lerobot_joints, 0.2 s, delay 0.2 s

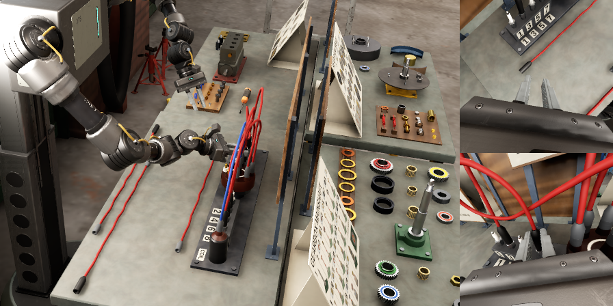R joints 40 -1 -93 62 38 -30 50, 622 113 117, 88 41 -25, 42 -91 0, 17. L joints 51 74 -91 125 -22 -30 55, 416 330 144, 47 -32 -82, -80 -56 -24, 23. Torso joints 878. Base. Camera 810 -1589 1219, -11 83 -55, 98 18 7
{"right_j1.pos": 39.7, "right_j2.pos": -1.4, "right_j3.pos": -93.3, "right_j4.pos": 61.5, "right_j5.pos": 38.3, "right_j6.pos": -30.1, "right_j7.pos": 49.8, "right_grip.pos": 16, "left_j1.pos": 51.0, "left_j2.pos": 73.7, "left_j3.pos": -91.2, "left_j4.pos": 125.2, "left_j5.pos": -22.1, "left_j6.pos": -29.8, "left_j7.pos": 54.6, "left_grip.pos": 21, "t1.pos": 877.8, "forward.pos": 0.0, "left.pos": 0.0, "turn_left.pos": 0.0}

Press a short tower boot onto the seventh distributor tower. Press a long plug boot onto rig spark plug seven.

{"right_j1.pos": 39.9, "right_j2.pos": -1.2, "right_j3.pos": -93.1, "right_j4.pos": 62.0, "right_j5.pos": 37.7, "right_j6.pos": -30.7, "right_j7.pos": 49.9, "right_grip.pos": 29, "left_j1.pos": 51.0, "left_j2.pos": 73.7, "left_j3.pos": -91.1, "left_j4.pos": 125.2, "left_j5.pos": -22.2, "left_j6.pos": -29.8, "left_j7.pos": 54.6, "left_grip.pos": 21, "t1.pos": 877.8, "forward.pos": 0.0, "left.pos": 0.0, "turn_left.pos": 0.0}
